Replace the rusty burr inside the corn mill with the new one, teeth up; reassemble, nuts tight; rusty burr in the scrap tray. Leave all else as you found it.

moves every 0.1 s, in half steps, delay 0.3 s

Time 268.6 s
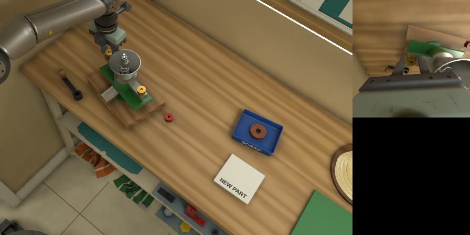C560 R466727439500600500593500463036e412654367

R500500500500390500500
R498500501500390500500
R500500500500390500500
R502500499500390500500
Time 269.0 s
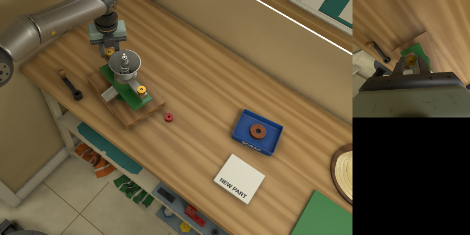C560 R466727439500600500584500554036e414653366

R500500500500388500500
R500500500500388500500
R500498500500390500500
R500498500500390500500e509500495
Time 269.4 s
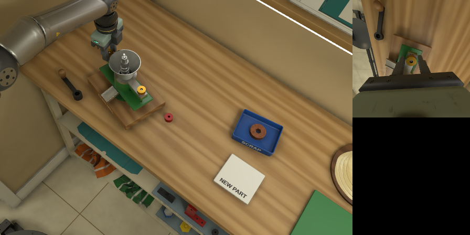C560 R466727439500600500526500597036e418652364

R500500500500414500464
R500502500500460500500
R500500500500490500500
hold
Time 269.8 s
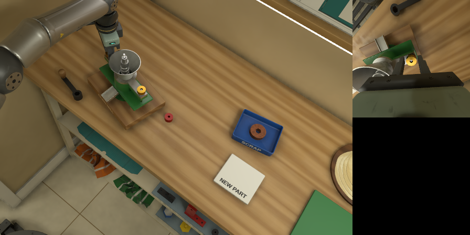C560 R466727439500600500451500587034e420652362

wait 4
R500502500
hold
hold
R500502500500544500500
R500502500500588500500
R500502500500602500500
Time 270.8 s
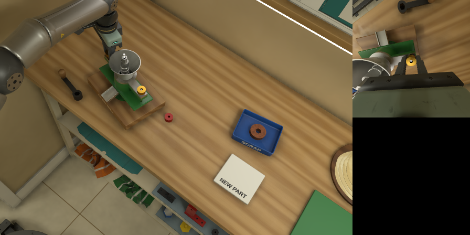C560 R466727439500600500447500585026e420652362

R500502500500604500500
R500502500500604500500
R500502500500604500500
R500502500500604500500
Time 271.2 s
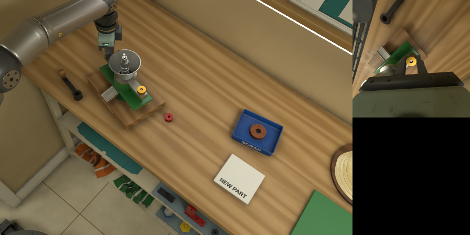C560 R466727439500600500517500599026e418653364

R500502500500604500500e480504512
R500502500499604498500
R500502500498604499500
R500502500500604500500
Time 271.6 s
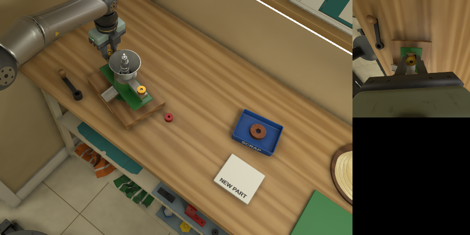C560 R466727439500600501587500549026e415653365

R500502500500604500500
R500502500500604500500
R500502500500604500500
R500502500500604500500
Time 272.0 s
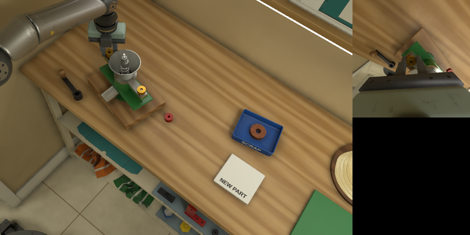C560 R466727439500600500598500482026e412654367

R500502500500604500500
R500502500500604500500
R500502500500600500500e484512511
R500502500500588500500
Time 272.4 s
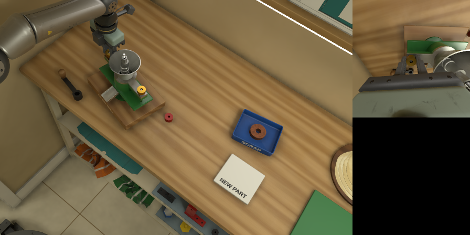C560 R466727439500600500548500412026e410655369

R500502500500572500500
R500502500500566500500
R500502500500566500500
R498502501500564500500
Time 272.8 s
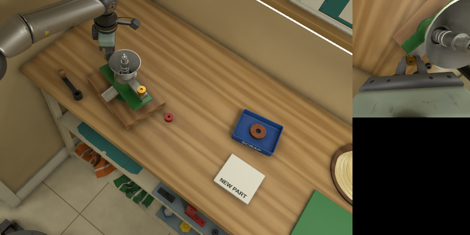C560 R466727439500600500494500400026e408657370

R498502501500562500500
R498502501500548500500
R500502500500532500500
R500500500500494500500
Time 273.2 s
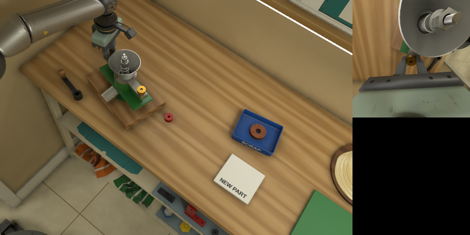C560 R466727439500600500449500414026e407658371

hold
hold
hold
hold
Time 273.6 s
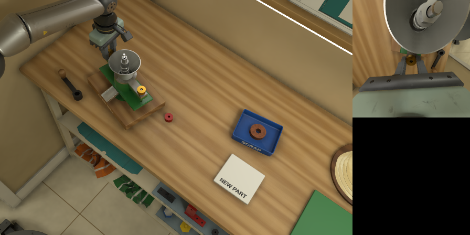C560 R466727439500600500445500416026e406658371

R500500500500514500500
R500500500500528500500
R500500500500524500500
hold
hold
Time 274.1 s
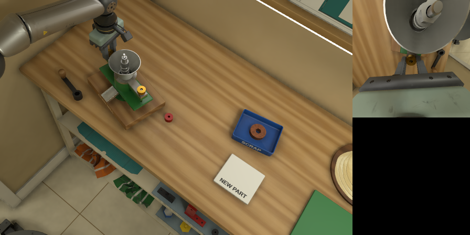C560 R466727439500600500439500421027e406658371

R502500499500502500513
hold
R500500500
R498500501500502500500
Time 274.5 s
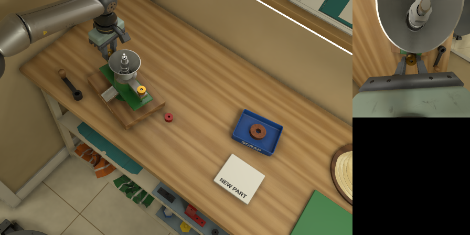C560 R466727439500600500436500424040e406658371

hold
hold
R500474500
R498450499500494500500
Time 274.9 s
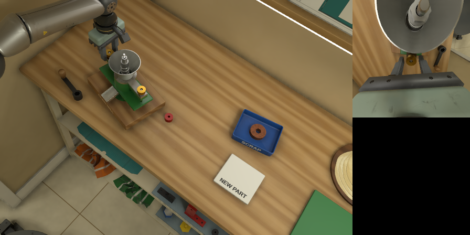C560 R466727439500600500435500424040e406658371

R491450490501468502500
R481468485501440502503
R473490478501420502500
R466508476501408504500
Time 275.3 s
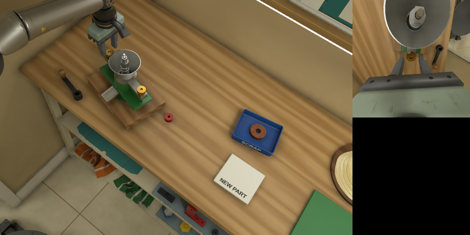C560 R465718437500600500448500414040e406654370

R466518474499402504500e477464486
R467522472499400504500e482470486
R468522474499400504500
R470522473499400502503
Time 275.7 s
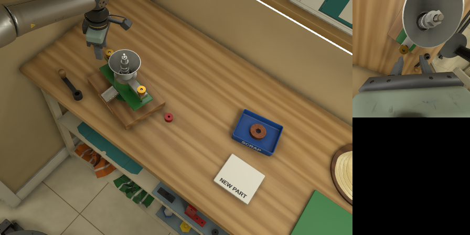C560 R458720433497600500507500400043e401645366

R469522471497400503500
R467522472497402503500
R470522473497402503500
R470522473496400501503
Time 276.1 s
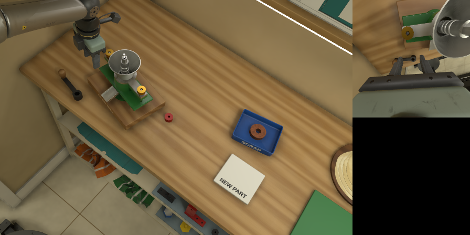C560 R451725427496600496574500433046e399638362

R470526473496400499500e488478487
R470534473496402499500e487482489
R470550475496404499500
R475562478496412499500
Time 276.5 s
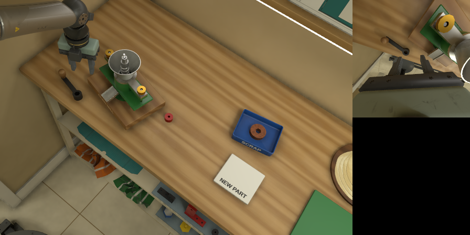C560 R445730421500600492600500502049e398633358

R483560484498440499500
R492550492500472500500
R497530497500490500500
R502512499
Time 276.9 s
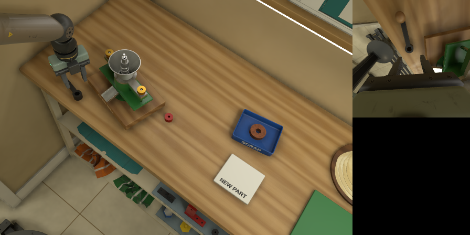C560 R439742416507599491580500560049e397632358

R500502500
hold
R500500500
hold
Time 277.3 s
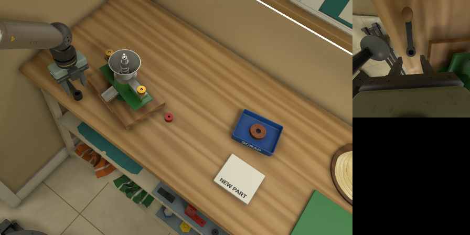C560 R439746416507599491577500563049e398633359

R500504500
R500518500
R500534500
R500544500
R500546500500502500500
R500538500
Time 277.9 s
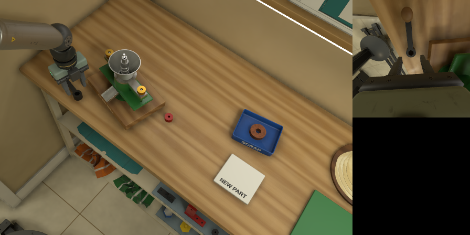C560 R439750416507599491577500563049e398635360

R501526502
R498512501
hold
R500500500
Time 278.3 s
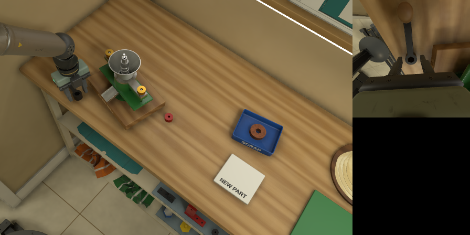C560 R439759416507599491578500563049e400640363

R500500500500500500460
R500500500500500500460
R500500500500500500469
hold
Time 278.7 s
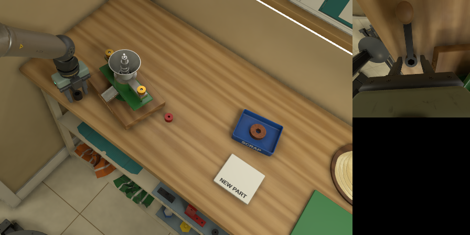C560 R439759416507599491578500563046e400640363

hold
hold
R500476500
R500448500
R500420500e484458473
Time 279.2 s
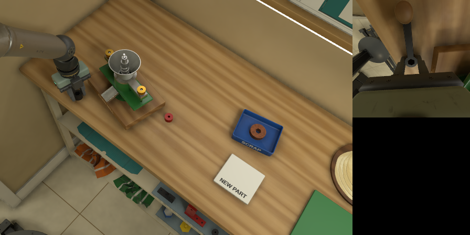C560 R439759416507599491578500563030e400640363

R500402500e483452467
R504392501501504502500e487452462
R510392499501510502500
R524396504501526502500
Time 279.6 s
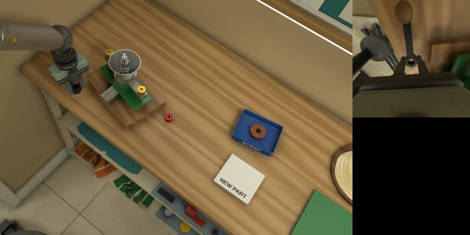C560 R439743416507599491578500563030e397632358

R539400506502544501500
R558412509504562501500
R576424510504578501500
R586440511507590502500
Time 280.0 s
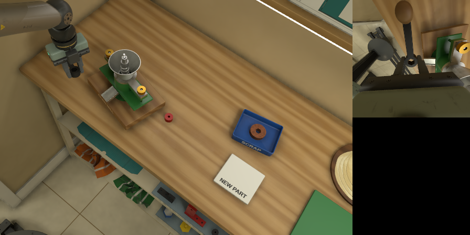C560 R444720417504600492589500546030e397625351

R593450513508598500500
R597452514508602498500
R593458513508596498500
R576468510505578496500
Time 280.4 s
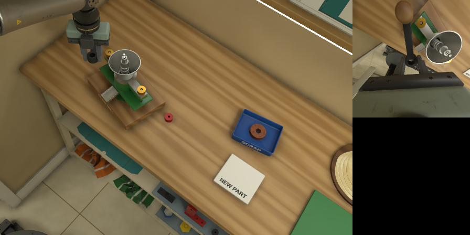C560 R465704419499600496596500471030e405630353

R552478508503556497500
R529486506503532497500
R513494503502512499500
hold
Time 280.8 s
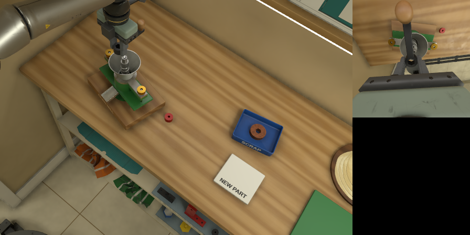C560 R479698421499600499570500429030e416640357

R500500500500500500500
hold
hold
R500514500503504495500
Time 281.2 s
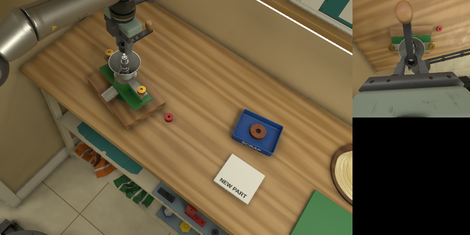C560 R480697421500600500566500425030e417641357

R500528500506508492500
R498530501509508489500e462474498
R500526500511504487500
R498522499511502487500
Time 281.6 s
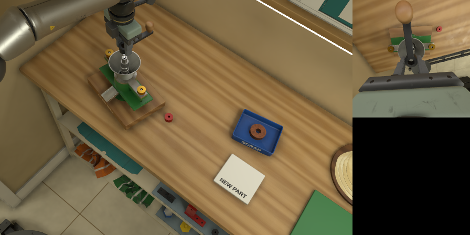C560 R480701421503600503563500422030e415639356

R497520497511500487500
R498516499
R498508501503500495500
R500508500
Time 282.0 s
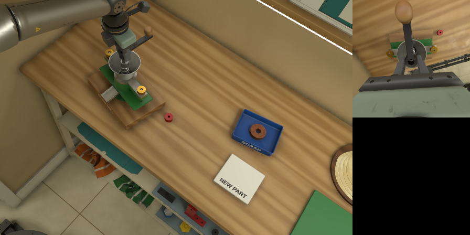C560 R480705421512599510562500422030e407632355

R500504500500500500500
R505504503
R507504504
R505504505497500505500
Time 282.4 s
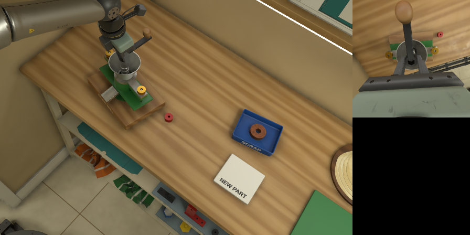C560 R480707421514598511562500422030e406632355

R505500505494500508500
R505502505493500510500
R505502503493500510500
R505504503493500510500
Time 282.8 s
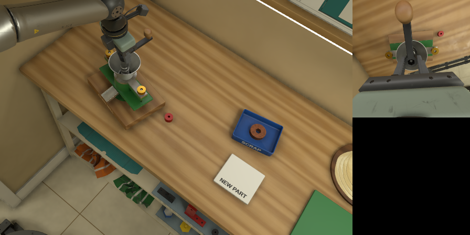C560 R480707421510599508562500422030e409635356

R502504501492500508500
R502504501495500505500
hold
hold
